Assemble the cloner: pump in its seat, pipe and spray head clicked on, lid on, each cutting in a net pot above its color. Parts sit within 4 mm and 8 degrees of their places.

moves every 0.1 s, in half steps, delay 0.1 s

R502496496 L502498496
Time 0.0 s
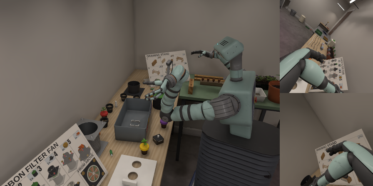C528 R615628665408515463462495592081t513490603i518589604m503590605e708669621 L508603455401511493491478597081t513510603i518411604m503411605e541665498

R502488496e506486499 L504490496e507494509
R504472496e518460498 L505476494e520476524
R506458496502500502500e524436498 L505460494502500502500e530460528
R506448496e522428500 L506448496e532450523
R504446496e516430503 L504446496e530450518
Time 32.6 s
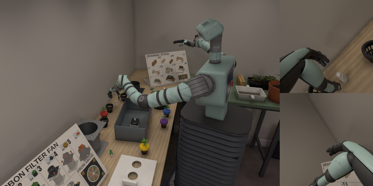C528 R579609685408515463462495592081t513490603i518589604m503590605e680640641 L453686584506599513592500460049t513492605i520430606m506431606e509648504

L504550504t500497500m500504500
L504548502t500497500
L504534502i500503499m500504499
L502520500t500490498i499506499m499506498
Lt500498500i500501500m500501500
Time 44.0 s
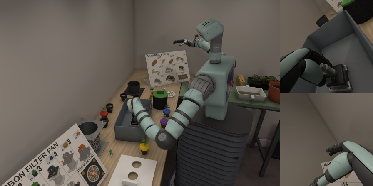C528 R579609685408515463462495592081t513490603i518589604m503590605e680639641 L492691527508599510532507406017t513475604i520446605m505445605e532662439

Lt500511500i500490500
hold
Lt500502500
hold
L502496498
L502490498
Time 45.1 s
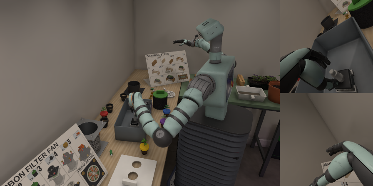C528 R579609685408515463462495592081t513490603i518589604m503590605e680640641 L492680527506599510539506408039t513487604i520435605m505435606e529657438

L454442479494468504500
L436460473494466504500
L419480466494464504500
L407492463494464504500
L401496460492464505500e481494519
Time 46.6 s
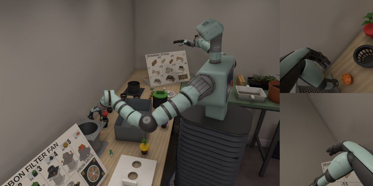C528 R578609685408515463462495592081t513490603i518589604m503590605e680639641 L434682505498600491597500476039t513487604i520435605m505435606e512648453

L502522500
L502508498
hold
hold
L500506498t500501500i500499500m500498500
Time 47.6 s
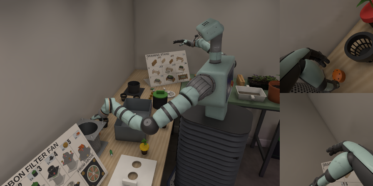C528 R579609685408515463462495592081t513490603i518589604m503590605e680640641 L434696504498599489598500481047t512490604i520431605m505431605e514653455

L502534494
L502520494
L502508498
hold
hold
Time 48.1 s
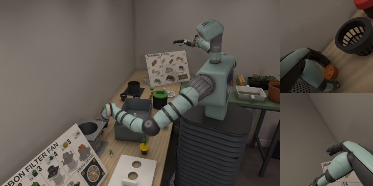C528 R579609685408515463462495592081t513490603i518589604m503590605e680639641 L434703503498599489598500481048t512491604i520430605m505430605e516656456

hold
Lt500493500i500505500m500506500
Lt500488500i500511500m500511500
Lt500487500i500512500m500512500
Lt500489500i500512500m500511500
Lt501494499i500503499m500503499
Lt502485496i499506498m500506497
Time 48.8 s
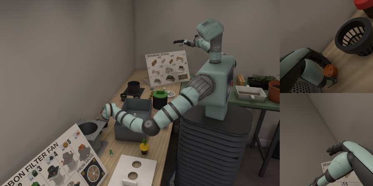C528 R579609685408515463462495592081t513490603i518589604m503590605e680640641 L434703503498599489598500481026t512480605i520441606m505441606e516656456

Lt503475491i498510496m500510495
Li498512497m500511495
L502492498t502475491i498515496m500513495
L504486500500502500500t502476491
L510472503500506500500
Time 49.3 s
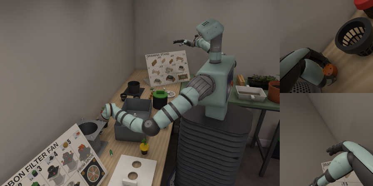C528 R579609685408515463462495592081t513490603i518589604m503590605e680640641 L434702503498599489598500481023t513477604i520441605m505442605e516656456

L521456506500510500500i498514496
L533442511500516500500
L545428517502522500500
L554420520502526500500
L560418523500530498500
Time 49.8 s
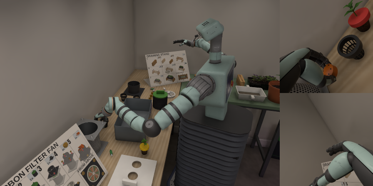C528 R579609685408515463462495592081t513490603i518589604m503590605e680640641 L441690506496599490595501469023t512477604i520442605m506442605e517652450

L566424527500532498500
L572434529500532498500
L579448530500534498500
L583462534500534498500
L589476537500532498500
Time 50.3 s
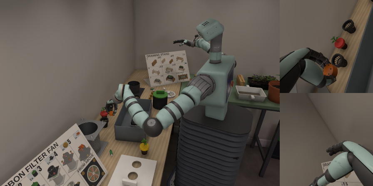C528 R579609685408515463462495592081t513490603i518589604m503590605e680640641 L460671514493599491581500442023t512477604i520442605m506442605e517645442

L595490539502532498500
L591506537502532498500
L585520534500530498500e512528501
L572528527500526498500
L552530520502520498500
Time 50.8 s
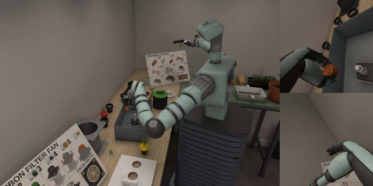C528 R579609685408515463462495592081t513490603i518589604m503590605e680640641 L484671524491599493561500421023t512477604i520442605m506442605e520646440

L533528513502514498500
L519522507500508500500
L508514501500504500500
hold
L502498498
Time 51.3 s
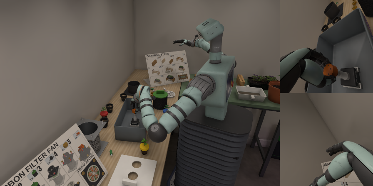C528 R579609685408515463462495592081t513490603i518589604m503590605e680639641 L492678528491599495551500414023t512477604i520442605m506442605e523652440

Lt504476491
hold
L500498498502500498500
L500502496504500498500
L502506494506500498500
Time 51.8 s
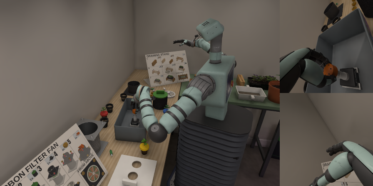C528 R579609685408515463462495592081t513490603i518589604m503590605e680640641 L492678528492600496551500414023t513477604i520442605m506442605e523652440

L502506494506500496500
L500506496506500496500
L502508498
L502508498
L500508498
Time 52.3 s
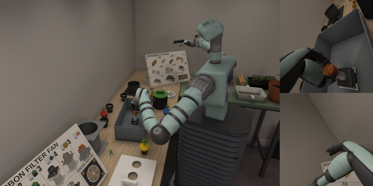C528 R579609685408515463462495592081t513490603i518589604m503590605e680640641 L493681528495600500551502414023t513477604i520442605m506442605e525654438

L500508498
L502508498
L500498498
hold
hold
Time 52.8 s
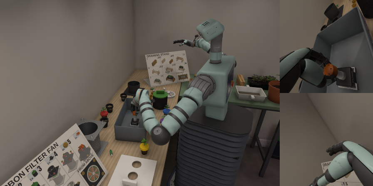C528 R579609685408515463462495592081t513490603i518589604m503590605e680640641 L492682527495600500551502414023t513477604i520442605m506442605e526654438

L502496498
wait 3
L502500498
L502506498
L502510498
L502512498
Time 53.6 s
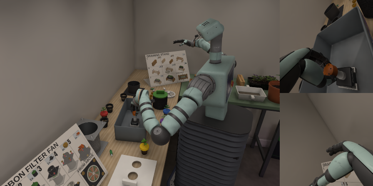C528 R579609685408515463462495592081t513490603i518589604m503590605e680639641 L492682528494600500551503414023t513477604i520442605m506443605e526654438

L502516498
L502520498
L502520498
L500522498
L502520498
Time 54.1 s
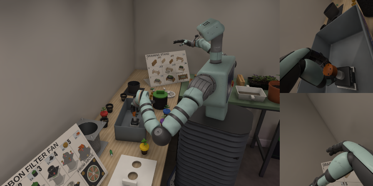C528 R579610685408515463462495592081t513490603i518589604m503590605e680640641 L492684528494600500551503414022t512477604i520442605m505443604e527655438

L502524496
hold
hold
L500516498
L500512496
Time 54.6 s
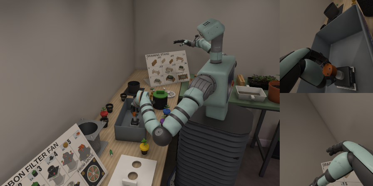C528 R579609685408514463462495592081t513490603i518589604m503590605e680640641 L492684528493600500551504414022t512478604i520442605m505443604e527656438

L502508496
L502504498
L502502498
hold
hold
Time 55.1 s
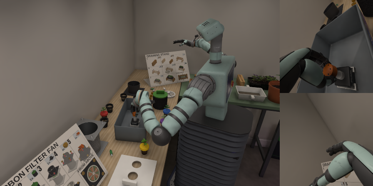C528 R579610685408515463462495592081t513490603i518589604m503590605e680640641 L492684528494600500551503414022t512478604i520442605m505443604e527655438

L502498498500500500500
hold
hold
L502498498
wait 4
Lt503475491
Lt501484495i499508498m500508497
Lt500497500i500501500m500501500
Lt500501500i500499500m500499500
Lt500501500i500499500m500499500
Lt500502500i500498500m500498500
Lt500502500i500498500m500498500
Lt501509500i500492500m500492500
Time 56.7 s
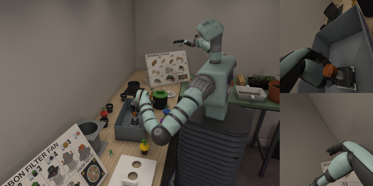C528 R579609685408515463462495592081t513490603i518589604m503590605e680640641 L492683528494600500551503414028t512480604i521440605m505440605e526655438

Lt501510500i500491500m500489500
Lt501508500i500494500m500492500
Lm500497500
hold
hold
L500494498
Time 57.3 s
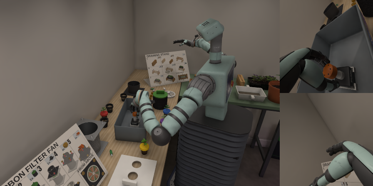C528 R579609685408515463462495592081t513490603i518589604m503590605e680639641 L492684528494600500551503414046t513490604i521432605m506431605e527655438

L502490496
L501482492
L503466484498504502500
L504452472496506504500
L504448454496508506500
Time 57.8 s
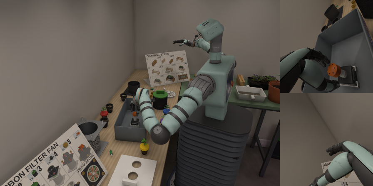C528 R579609685408515463462495592081t513490603i518589604m503590605e680640641 L493678525493600499549502413046t513490604i521432605m506431605e526652436

L507454437495512508500
L510466419493516511500e545450434
L511480407493516513500e569464431
L510490401495516512500e585476435
L510496399493516513500e594492445
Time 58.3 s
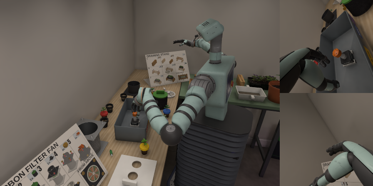C528 R579609685408515463462495592081t513490603i518589604m503590605e680640641 L494669505483598496537502407046t513490604i521432605m506431605e535638420

L510500397493516515500e601508456
L512502397495516514500e608518466
L512500395495516512500e603522478
L510500395493516513500
L510502395493516515500
